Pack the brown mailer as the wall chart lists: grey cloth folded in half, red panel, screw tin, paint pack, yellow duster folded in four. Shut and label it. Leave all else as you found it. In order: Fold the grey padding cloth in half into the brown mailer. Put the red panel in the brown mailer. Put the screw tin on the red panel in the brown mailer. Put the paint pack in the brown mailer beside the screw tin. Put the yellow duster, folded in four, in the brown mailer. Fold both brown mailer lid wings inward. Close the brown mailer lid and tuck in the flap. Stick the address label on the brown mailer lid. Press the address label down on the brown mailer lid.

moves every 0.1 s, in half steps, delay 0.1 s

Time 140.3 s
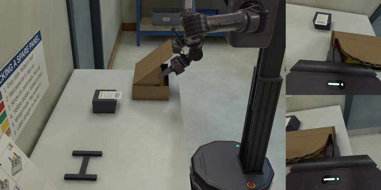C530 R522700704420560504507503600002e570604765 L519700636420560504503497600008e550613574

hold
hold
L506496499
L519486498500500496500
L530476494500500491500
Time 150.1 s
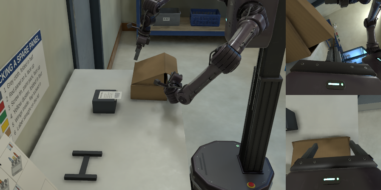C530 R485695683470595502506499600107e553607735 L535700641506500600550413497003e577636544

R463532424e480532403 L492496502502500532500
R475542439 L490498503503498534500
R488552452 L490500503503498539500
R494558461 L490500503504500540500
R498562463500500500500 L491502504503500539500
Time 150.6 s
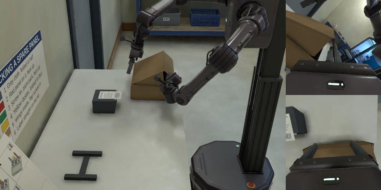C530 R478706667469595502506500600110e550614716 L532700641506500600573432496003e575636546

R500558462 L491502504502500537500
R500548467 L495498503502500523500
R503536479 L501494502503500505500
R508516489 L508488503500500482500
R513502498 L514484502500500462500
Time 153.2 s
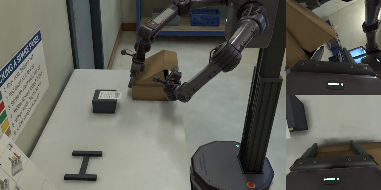C530 R479720658469595502506500600110e551625704 L534696641506500600547412497062e577634543

L497502495469486491500e525460474
L498502492463484489500e539464470
L500504491462484490500e541474474
L500504491461484492500
L500506491460486495500
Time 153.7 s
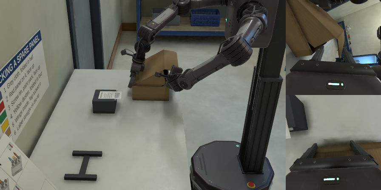C530 R479720658469595502506500600110e551625704 L533697639494528596538412528062e586624536

L500506491461486497500
L498506492460484500500
L497504493462486505500
L493506495474490515500
L490508498486492527500
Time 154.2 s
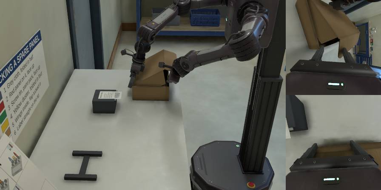C530 R479720658469595502506500600110e551625704 L532699636480562576532431565063e590618533

L489510501495496536500
L487510502500498542500
L486510503501500544500
L483506502501500544500
L481506502501498544500
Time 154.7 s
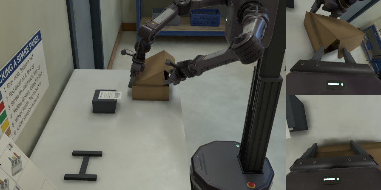C530 R479720658469595502506500600110e551625703 L529701636459554574550445567063e593621533

L481504502501498544500
L481502502501500544500e491538509
L481500502502500546500e489548514
L479500502504498545500
L479498502503498543500
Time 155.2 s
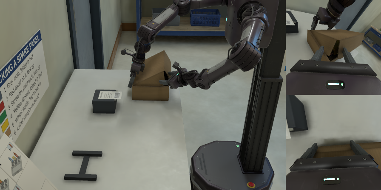C530 R479720658469595502506500600110e551625704 L524703636441529575569471566063e590632535

L481498502502498541500
L486502503500498538500
L494512501500498527500
L501518502500498518500
L503520501500498513500
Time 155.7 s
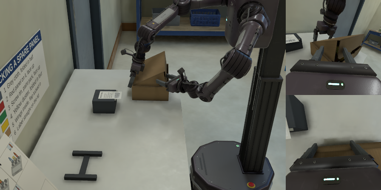C530 R479720658469595502506500600110e551625704 L521704636435508575575491566063e586641541

L503522501501498511500
L504524503501498511500
L504522503498498510500
L503516501499498507500
L501508502500498504500
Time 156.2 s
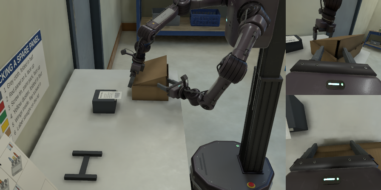C530 R479720658469595502506500600110e551625704 L523710636434502575575498566063e585647544

hold
hold
R499480503
R497458504499500498500
R512444507498500492500 L499498503
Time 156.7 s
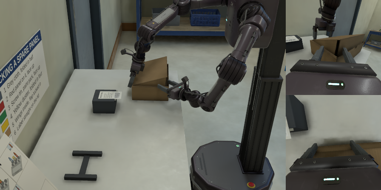C530 R479717658469595502506500600110e551623704 L523711636434501575575499566063e585649545

R536440514499500485500
R559438520500500478500
R577438525499500474500e497452535 Le499504503
R588450526498500479500e500440547
R595464527500500487500e505444556
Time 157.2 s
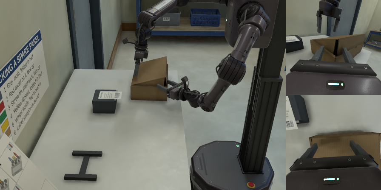C530 R492701662486599501506500600110e550609716 L522711636434500575575499566062e585649545

R599476530501500493500e508460563
R598484528e512466561
R586494525499500498500e511474546 L503498501
R570504520 L505498502
R545518511 L509498500
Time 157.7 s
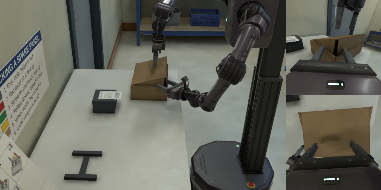C530 R515696668490600501506500600110e553601729 L523711636434500575575499566062e585649545

R523530507 L511496499
R512536503 L513494498
R510536502 L519492498e498492496
R510534502 L529484491
R508534503 L534478483
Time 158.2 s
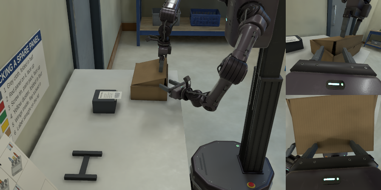C530 R522704669491600500506500600110e552605732 L526710635433501575575499567062e586648544

R508534503 L535476481
R505532502e496528497 L532478482
R505526502e497528495 L520486490e522490485
R504522503 L507494497e516500492
R504516503 L503498501e506504499
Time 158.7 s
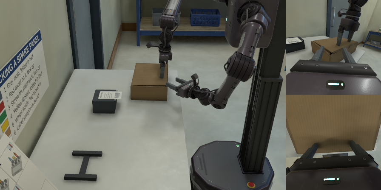C530 R523713669491600500506500600110e552611731 L533705630433501575574499567062e592643538

R504508503
hold
hold
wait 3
L502500504
hold
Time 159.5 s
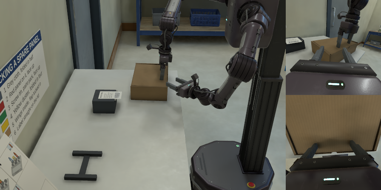C530 R523715669491600501506500600110e551612731 L533705630434500575575499566062e592643538

hold
hold
R503480501 L503480501
R502458504 L501462502
R503442510 L498452501503496496500
R505442520499504503500 L492450497507492492500
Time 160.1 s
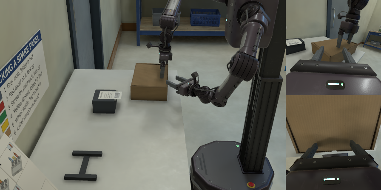C530 R523711669491600501506500600110e552610732 L533701630433500575575499567062e594640537

R508454540498508505500 L479462493516484483500
R512470561497510508500 L468476489525474474500
R512480574497512508500 L461486488531468467500
R512484581497514508500 L457490485534464464500
R514486580496514511500e543490575 L455492482534464464500
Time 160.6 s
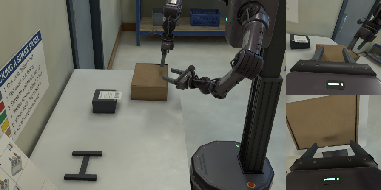C530 R525700681485599500513502599110e558604747 L526692628421503561558472577062e596638535

R514486580496516511500 L458494482534464464500
R514486580496516511500 L458494482534464464500
R515488582498514510500 L458494482534464464503
R513486582497514508500 L459494484534464464500
R512486581495514509500 L461496483534464464500
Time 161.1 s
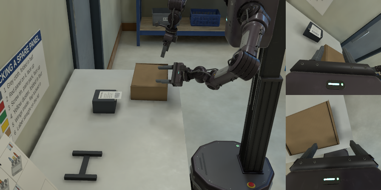C530 R529696704475597499527508596110e573603768 L513691623408519534514434574062e593640537

R514486580496514511500 L463496483534464464500
R516486579498514510500 L464496484534464464500
R513488569497512508500e575510539 L471498485528468466500
R509490560497512508500 L476498487524472473500
R508490554499510507500 L477498489524476475500e486488503
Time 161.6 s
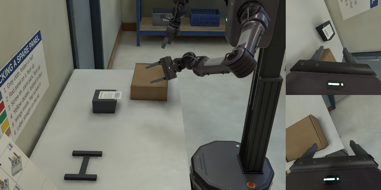C530 R532692727466594499539515591110e600608785 L502690618411545511464418544065e589637537

R510490553499510507500 L477500489523476473500
R510490553499510507500 L479498488523476473500
R510490553498510505500 L481500489523476473500
R509488551498508505500 L481502489523476473500
R509490547499508507500 L484500490520478477500
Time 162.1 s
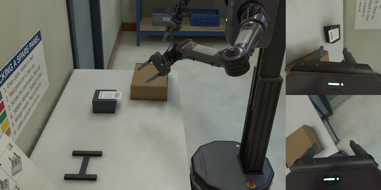C530 R535690740461592501546518587110e615613789 L495689616421561504440422518065e585638540

R508494530498506505500 L492500493513486485500
R504496513 L498500496507492492500
L501500497
R503498501
hold
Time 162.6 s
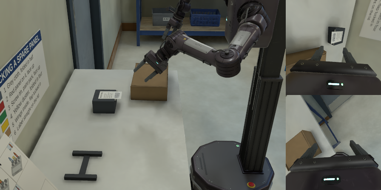C530 R536689748458591502549521585110e624617790 L492689615429570502430429502065e580641544

hold
hold
hold
R501498497 L501500497
hold
R501498497
